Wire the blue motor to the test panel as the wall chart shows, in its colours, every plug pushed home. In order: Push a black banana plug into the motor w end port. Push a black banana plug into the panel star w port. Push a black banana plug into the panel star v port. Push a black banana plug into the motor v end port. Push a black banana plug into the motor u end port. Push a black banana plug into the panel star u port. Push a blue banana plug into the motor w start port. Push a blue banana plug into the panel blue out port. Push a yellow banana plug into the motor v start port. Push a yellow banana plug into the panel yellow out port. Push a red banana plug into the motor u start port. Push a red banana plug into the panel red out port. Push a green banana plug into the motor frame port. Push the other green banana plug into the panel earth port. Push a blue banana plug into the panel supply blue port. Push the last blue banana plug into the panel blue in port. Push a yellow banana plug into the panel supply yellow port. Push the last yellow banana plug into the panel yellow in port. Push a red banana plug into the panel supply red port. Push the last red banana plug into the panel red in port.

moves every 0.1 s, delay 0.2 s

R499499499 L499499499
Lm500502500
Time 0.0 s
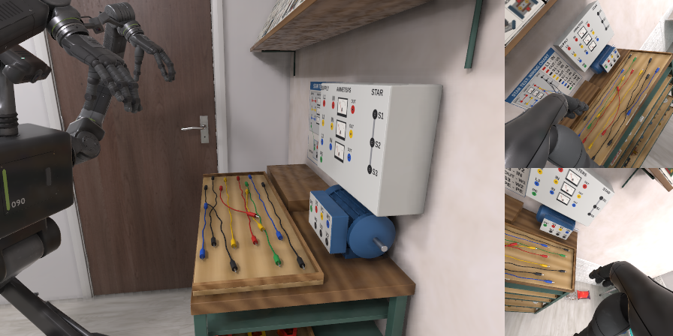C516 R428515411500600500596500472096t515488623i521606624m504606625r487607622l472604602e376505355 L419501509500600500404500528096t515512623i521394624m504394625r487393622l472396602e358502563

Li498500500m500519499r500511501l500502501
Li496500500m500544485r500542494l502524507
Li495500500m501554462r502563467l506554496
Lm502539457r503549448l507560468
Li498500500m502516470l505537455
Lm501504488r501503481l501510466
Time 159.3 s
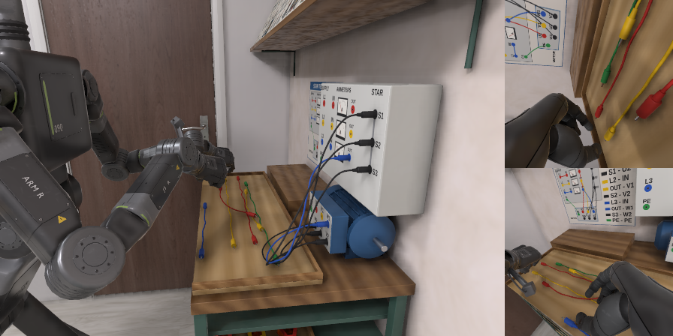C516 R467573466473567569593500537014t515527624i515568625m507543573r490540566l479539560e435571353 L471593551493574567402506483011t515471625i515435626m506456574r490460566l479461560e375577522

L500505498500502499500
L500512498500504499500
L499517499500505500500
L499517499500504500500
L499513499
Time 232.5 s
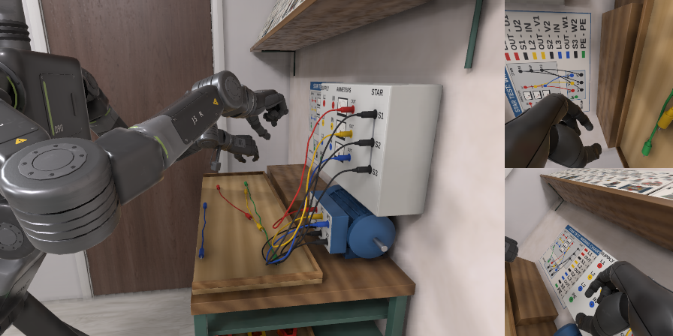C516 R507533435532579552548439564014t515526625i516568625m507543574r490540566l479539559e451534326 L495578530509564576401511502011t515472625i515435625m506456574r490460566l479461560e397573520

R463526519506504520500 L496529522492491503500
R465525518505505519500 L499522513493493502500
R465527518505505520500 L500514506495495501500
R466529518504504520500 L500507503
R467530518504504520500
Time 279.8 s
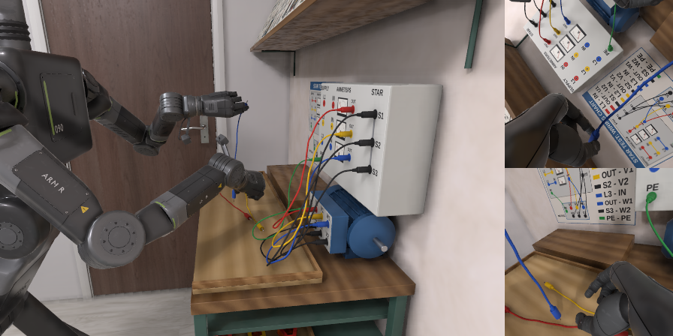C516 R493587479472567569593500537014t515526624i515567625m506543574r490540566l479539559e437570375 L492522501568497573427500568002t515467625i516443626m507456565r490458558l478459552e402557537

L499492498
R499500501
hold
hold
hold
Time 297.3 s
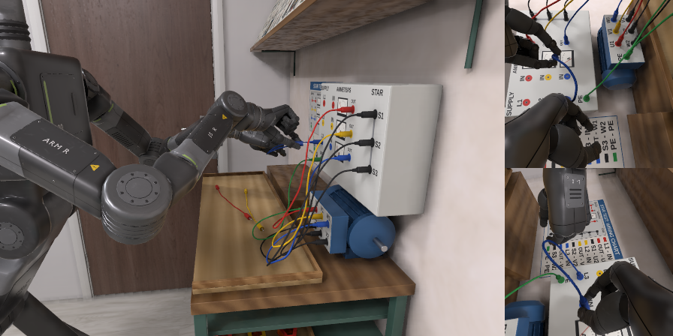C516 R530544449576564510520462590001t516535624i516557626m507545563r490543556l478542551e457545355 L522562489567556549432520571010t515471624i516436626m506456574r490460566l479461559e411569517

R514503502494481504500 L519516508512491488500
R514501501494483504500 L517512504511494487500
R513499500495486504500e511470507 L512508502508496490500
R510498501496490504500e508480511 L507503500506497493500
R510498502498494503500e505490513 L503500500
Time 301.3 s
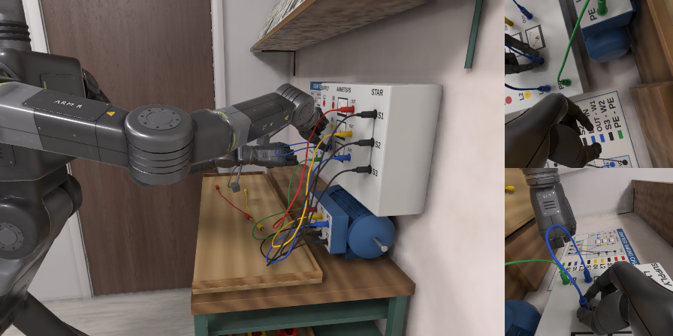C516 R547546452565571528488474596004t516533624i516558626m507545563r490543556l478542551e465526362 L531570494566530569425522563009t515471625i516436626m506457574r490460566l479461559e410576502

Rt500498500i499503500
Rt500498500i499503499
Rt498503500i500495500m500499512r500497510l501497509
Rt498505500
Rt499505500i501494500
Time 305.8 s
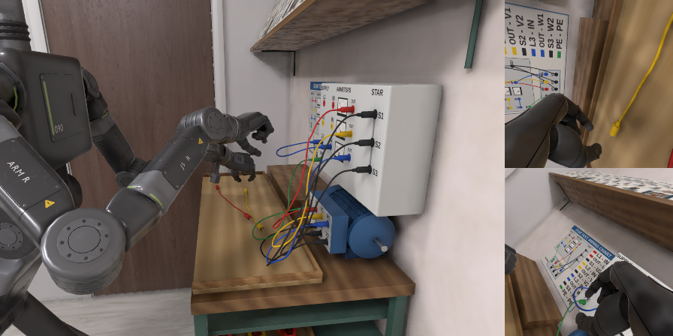C516 R502544444542575551542434563015t515526624i515568626m506544574r490540566l479539560e443559340 L493592518499573568400505493011t515472625i516435626m506457574r490460566l479461559e397582503

R466506492505503520500 L499499500
R467507491505503520500
R468510491504502520500
R469513490504503520500 L500499500
R472518490504503520500
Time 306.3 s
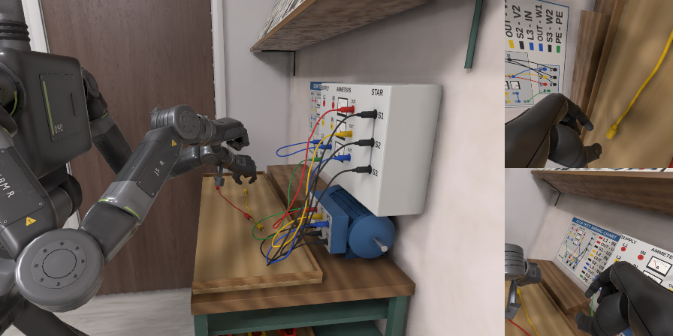C516 R484548440517581557566448555015t515526624i515567626m506544574r490540566l479539560e436565338 L493593518499574568401506491011t515472625i516435626m506457574r490460566l479461559e398582502

R475522490504503520500
R481526490503504520500
R486529491504504520500
R492529493504504520500
R496527494504505520500
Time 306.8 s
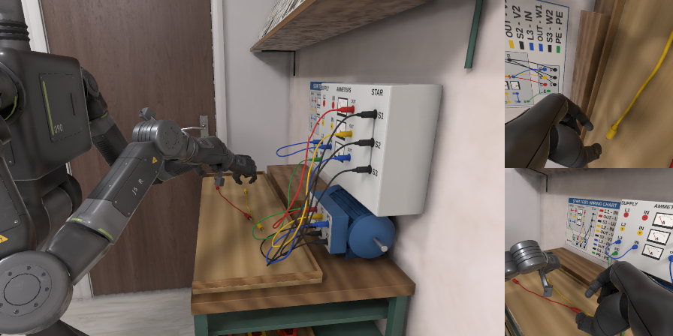C516 R472560435493578562583471547015t515526624i515567626m506544574r490540566l479539560e425570333 L493593518499574568401506491011t515472625i516435626m506457574r490460566l479461559e398582502

R499523496504505519500
R500521498504505518500
R500515499503505514500
R500510499502504510500
R500505500
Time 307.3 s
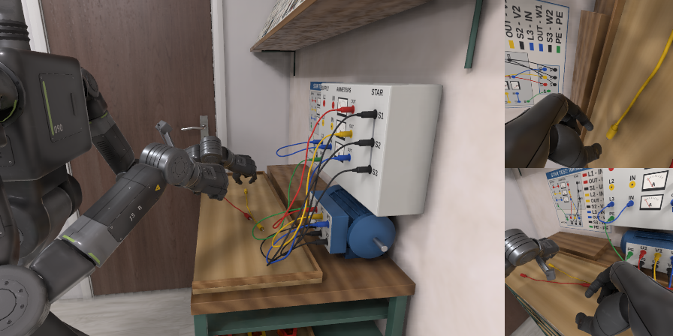C516 R471571433475569568592496538015t515526624i515567626m506544574r490540566l479539560e419573333 L493593518499574568401506491011t515472625i516435626m506457574r490460566l479461559e398582502

hold
R499500500500500500500
hold
hold
L499506497499502500500
L499513495499504500500
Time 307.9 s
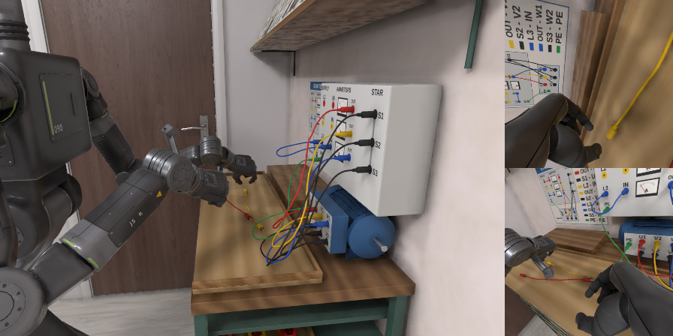C516 R471573433473567569593500537015t515526624i515567626m506544574r490540566l479539560e418574333 L493593518499574568401506491011t515472625i516435626m506457574r490460566l479461559e398582502

L499518495500505500500
L499517497
R500499500 L500513498500502500500
L500509499
Li499500500
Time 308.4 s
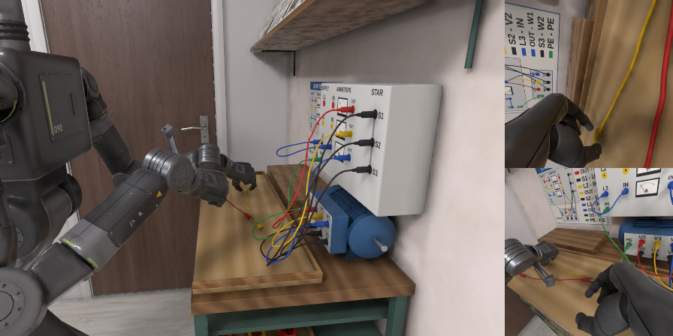C516 R471573433473567569593500537015t515526624i515567626m506544574r490540566l479539560e418574333 L493600516502574567400506497011t515472625i516435626m506457574r490460566l479461559e394583502

L499503501500500500500
Lt503500500
Lt503494500i501506500
hold
Li501507500
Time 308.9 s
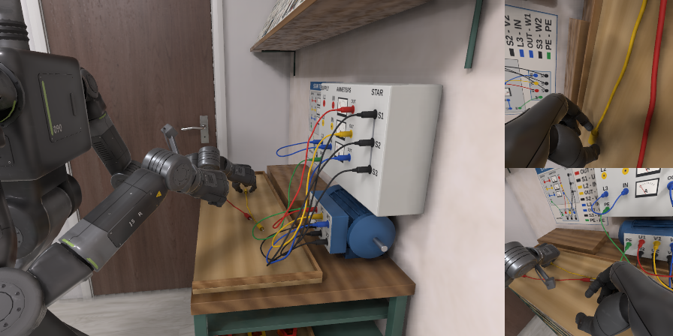C516 R471573433473567569593500537015t515526624i515567626m506544574r490540566l479539560e418574333 L493601516503574567400506497010t512471624i515436626m506457574r490460566l479461559e394583502

Lt503493500i501507500
Li501507500
Lt502493500i501509499
Lt502495498i501507497m500500499
Lt503491497i502511496m500500497r500500498l500500498
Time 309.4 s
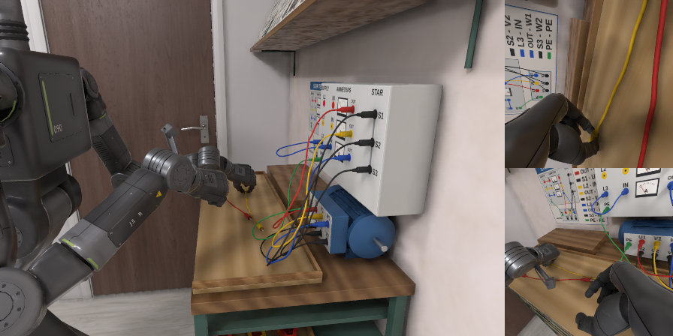C516 R471573433473567569593500537015t515526624i515567626m506544574r490540566l479539560e418574333 L493601516503574567400507497001t513466625i516442627m506457574r490460566l479461559e394583502

Lt503488496i502513495r500500497
Lm500500497l501500497
Lt503488496i502514495m500500497r500500497
Lm500500497r500500497l501500498
L499498499m500500497r500500497l500500498
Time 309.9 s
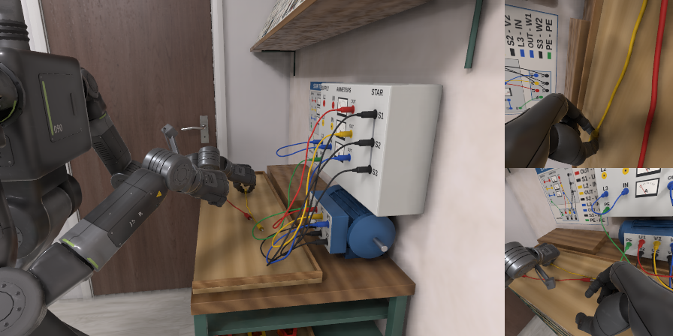C516 R471573433473567569593500537015t515526624i515567626m506544574r490540566l479539560e418574333 L493601516503574567400507497001t513465625i516443626m506456570r490460563l479461556e394583502

L499491497
L499484496m500500497r500500497l500500498
L500480495t502491498i502510497m500500497l500499498
L500484496t501494499i501507498r499499498
L500491497m500499500r499498500l500499500
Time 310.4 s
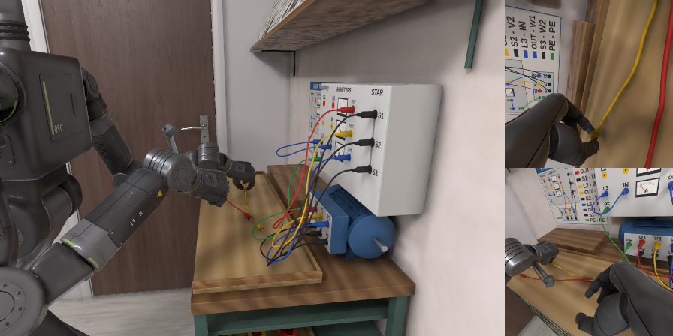C516 R471573433473567569593500537015t515526624i515567626m506544574r490540566l479539560e418574333 L493596515503574567400506497001t514466625i516443626m506456566r491460559l479460553e395583502

Lt501492498m500500501
Lm500500502r500499501l500500501
hold
hold
hold
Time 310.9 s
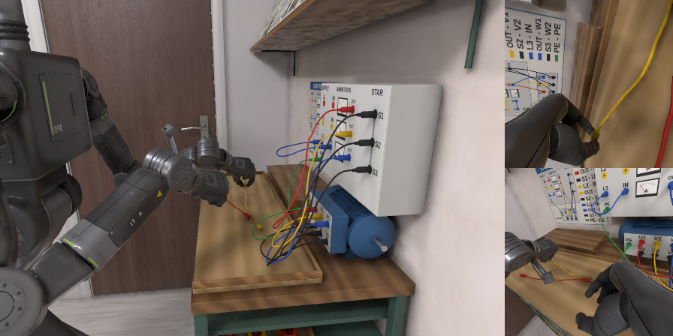C516 R471573433473567569593500537015t515526624i515567626m506544574r490540566l479539560e418574333 L493594514503574567400506497001t513466625i516443626m506456567r490458559l478460554e396582501

hold
L500500500
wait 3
L499495500502502499500t501491498i501508498r500500501
L499491499505505498500
L498484499510508497500r500500499
L498478498513510496500m500500499r500500499
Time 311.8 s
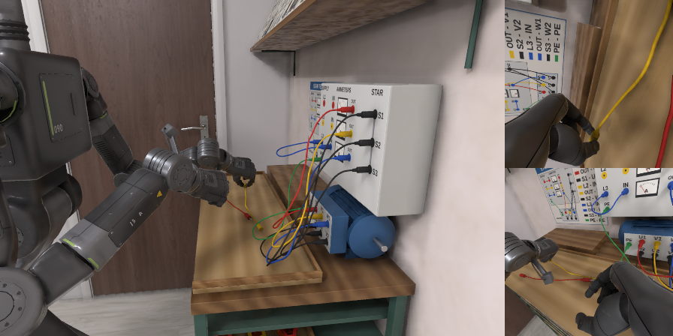C516 R471573433473567569593500537015t515526624i515567626m506544574r490540566l479539560e418574333 L493593514504573568400507499001t513466625i516443627m506456567r490458560l478460554e395582502

L497471496515512495500t501491497
L497467495515512495500
L497464493515513495500e496492521
L498463493515512495500t501492498e498491522
L498462492516512495500
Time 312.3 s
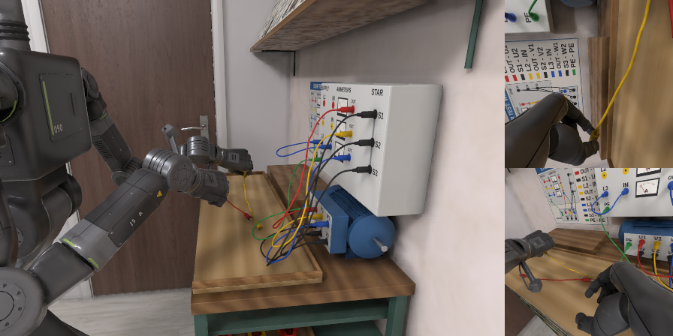C516 R471573433473567569593500537015t515526624i515567626m506544574r490540566l479539560e418574333 L493580513523554581403512520001t513466625i516443627m507456566r490458559l478460554e392580511

L498463490516513495500
L497464489515513496500
R500499500 L497464489515513496500
R502499503 L497464488515512495500
R505500508 L498464488515512495500
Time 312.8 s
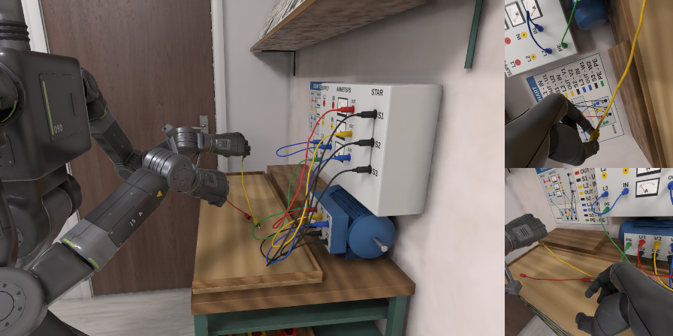C516 R471573433473567569593500537015t515526624i515567626m506544574r490540566l479539560e419574333 L493560508545529584411510544001t513466625i516443627m507456566r490458559l478460554e391575521

R511502518 L498464488515512495500
R518505529 L498465490515512495500
R524509539 L498466491513511496500
R527511544 L499469493510508497500t501491497i502509497
R528513547 L499472495505505498500
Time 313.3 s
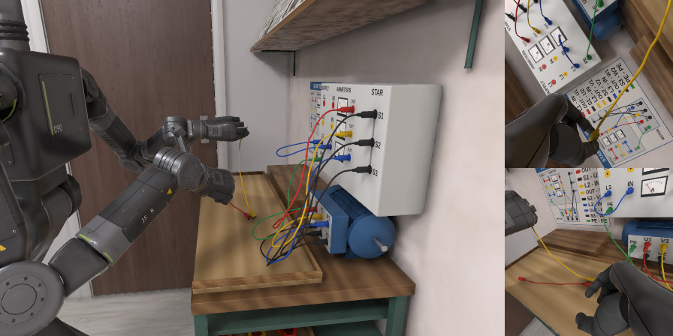C516 R476574442473567569593500537015t515526624i515567626m506544574r490540566l479539560e425575344 L492542502564503577423503563001t513466625i516443627m507456566r490458559l478460554e392568530

R527515548e523493541 L499474497502502499500
R525516549e525489538 L499474498t501491498
R522516548e520489539 L500474498
R517516545 L500475498
R512515540 L499475499
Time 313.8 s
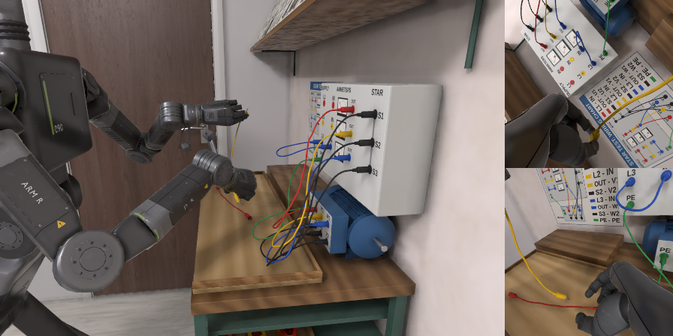C516 R489582467472567569593500537015t515526624i515567626m506544574r490540566l479539560e436572365 L492528500568496573427500568001t513466625i517444626m507456566r490458559l478460554e399563533

R506512528 L498479499
R501507517 L498484499
R499503506 L499491498
R499500501
hold
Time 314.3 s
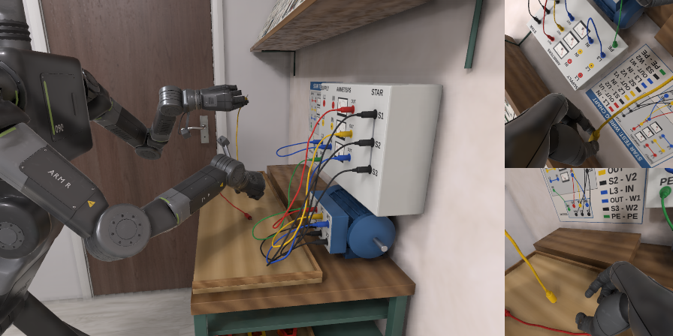C516 R493588482472567569593500537015t515526624i515567626m506544574r490540566l479539560e438570377 L492519501568496573427500568001t513466625i517444626m507456566r490458559l478460554e404559533

hold
hold
hold
hold
L498499498t502491497i500508497
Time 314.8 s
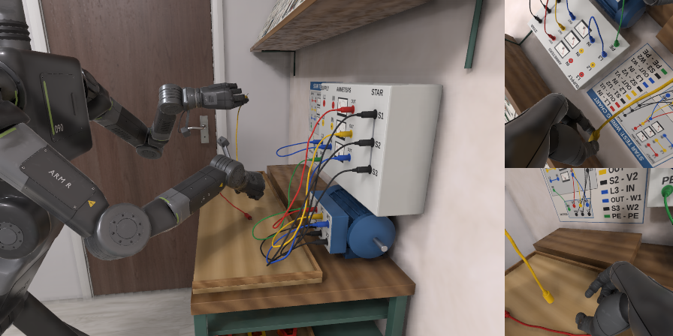C516 R493588482473567569593500537015t515526624i515567626m506544574r490540566l479539560e438570377 L492518500568496573427500568001t513466625i517444626m507456566r490458559l478460554e405559533

hold
hold
L499498498
hold
hold
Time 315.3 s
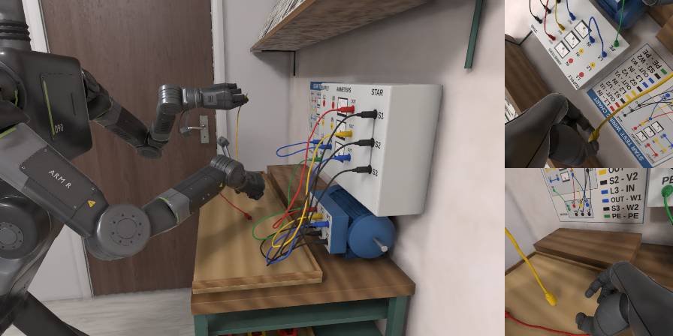C516 R493588482473567569593500537015t515526624i515567626m506544574r490540566l479539560e438570377 L492519500568496573427500568001t513466624i516443626m507456566r490458559l478460554e405560533

hold
hold
hold
hold
hold
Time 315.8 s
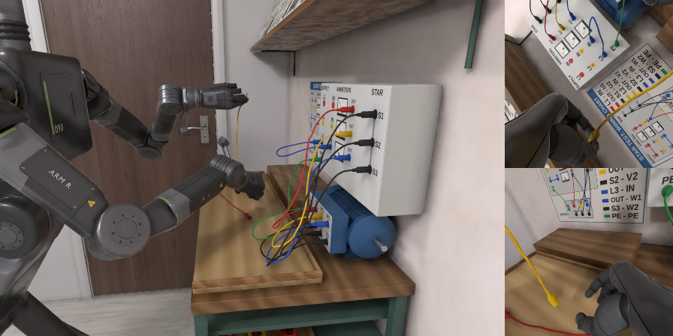C516 R493588482473567569593500537015t515526624i515567626m506544574r490540566l479539560e438570377 L492518500568496573427500568001t513466624i516443626m507456566r490458559l478460554e405560533

hold
hold
hold
hold
hold
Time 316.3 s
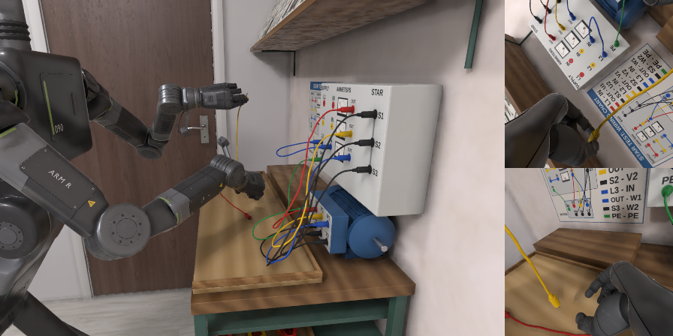C516 R493588482473567569593500537015t515526624i515567626m506544574r490540566l479539560e438570377 L492518500568496573427500568001t513466624i516443626m507456566r490458559l478460554e405560533

hold
hold
hold
hold
hold
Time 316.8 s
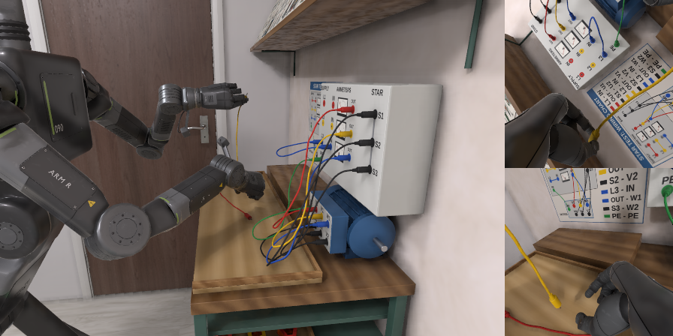C516 R493588482473567569593500537015t515526624i515567626m506544574r490540566l479539560e438570377 L492518500568496573427500568001t513466624i516443626m507456566r490458559l478460554e405560533

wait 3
R494499508501500499500i500498499
R489500517502500498500t500505499i501493498m500500499r500500499l500500499
R485500524502500498500t500501500i500499500m500500501r500501500l500501500e500498512
R486499525501500498500t500502500i500498500m500499500e507493509
R490498520t500505499i500495499m500500498r500500498l500500498e509491506
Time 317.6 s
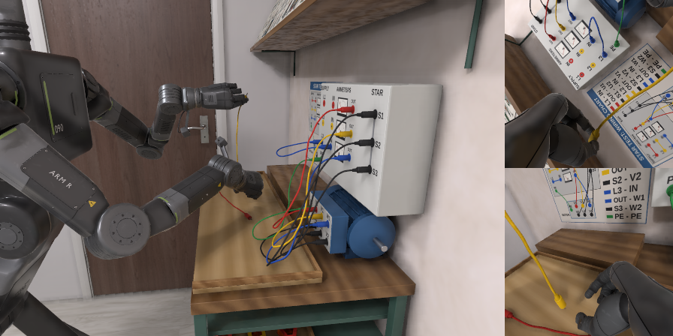C516 R491589487474566570593498537010t515528624i516563624m506544573r490540566l479539559e437570380 L492518500568496573427500568001t513466624i516443626m507456566r490458559l478460554e405560533

R494499512t500499500i500502500m500500501r500499500l500499500e506494505
R497499504m500500501e503497503
R498499501r500500501e501499501
hold
hold
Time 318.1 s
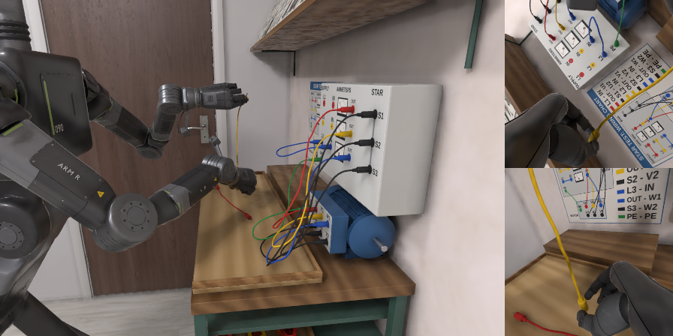C516 R487589494475567570593497537011t515528624i516565625m507543574r490540566l479539559e439568382 L492518500568496573427500568001t513466624i516443626m507456566r490458559l478460554e405560533

hold
Rt500504501i500497501
hold
Rt500504500i500495500
Rt499505500i500493500
Rt499505500i500494500
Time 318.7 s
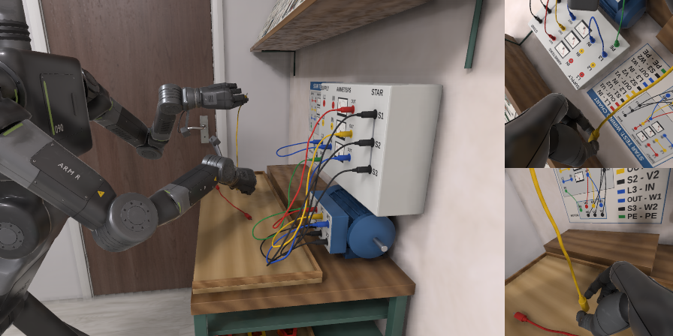C516 R487589494475566570593497537008t515531625i516564626m507543574r490540566l478539559e439568382 L492518500568496573427500568001t513466624i516443626m507456566r490458559l478460554e405560533

Rt500505500i501494500
Rt501502499i501496499
Rt501506498i501492497m500500499r500500499l500501499
Rt501511496i501489495m500500497r500500497l501500497
Ri502490496l501501497
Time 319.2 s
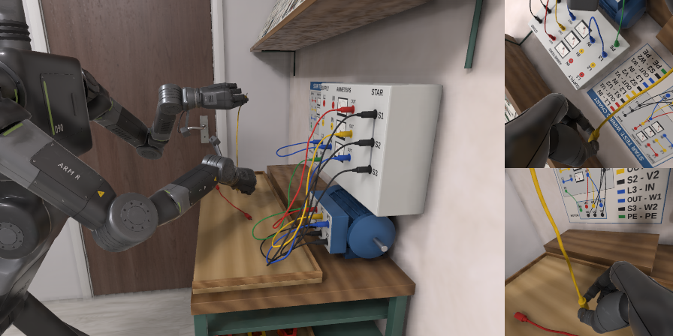C516 R487589494475566570593497537002t515533625i516558626m507543574r490540566l478539559e439568382 L492518500568496573427500568001t513466624i516443626m507456566r490458559l478460554e405560533

R499494499i502490497m500500497r500500497
R499488499m500500497r500500497l501501498e509493496
R500482499m500500497r500500497l500500498e512489494
R500481498e510491496
R499483499i501489496m500500497r500500497l500500498e505495499
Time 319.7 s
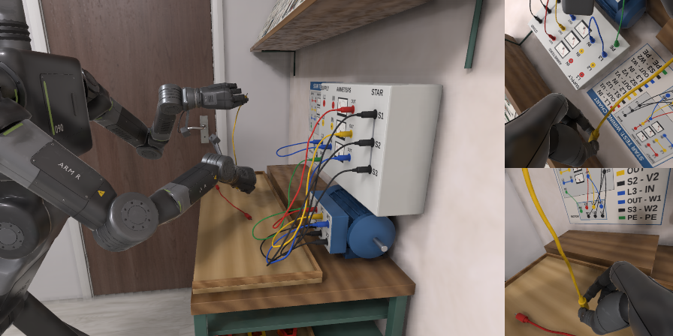C516 R487586494475567570593496537001t515535624i516558626m507544569r490540561l479540555e442565381 L492518500568496573427500568001t513466624i516443626m507456566r490458559l478460554e405560533

Re502498500
R499496499t502510497m500500497r500501498l500501498
hold
Rm500500497r500501498l500501498
R499498498500500499500 Li501508498
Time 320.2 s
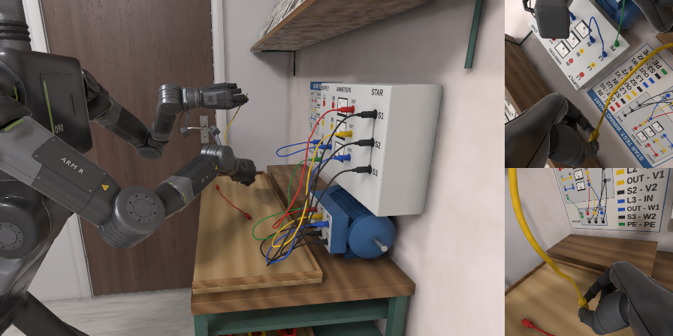C516 R487581494475566570593497537001t515534624i516557626m507544565r490540558l479540552e443564381 L492518500568496573427500568001t513466624i516443626m507456566r490458559l478460554e405560533

R498497496499500497500t502512496i502488496m500501498r499501499l500501499
R498495493498501493500r499502499
R497493489496502488500 Lt501492498
R496490485495502484500
R496487482495502482500
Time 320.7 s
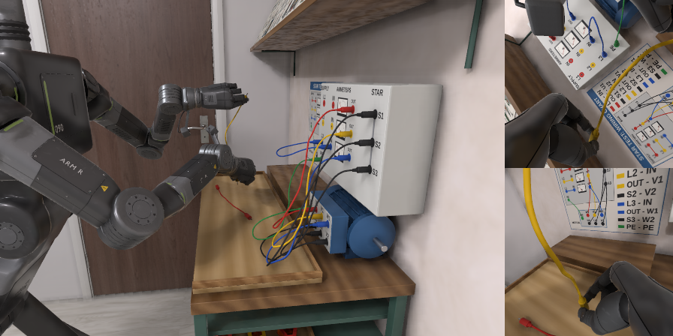C516 R487580493480569569593491536001t515535624i516557626m507545563r490542556l478542551e442565379 L492518500568496573427500568001t513466624i516443627m507456566r490458559l478460554e405560533

R497485479495502481500
R497483478496501481500 L498500497500502501500
R497481476496500480500 L498501495499504502500
R498479474496500480500 L497502492497506504500
R498478473497500480500e498500475 L496504488495509505500
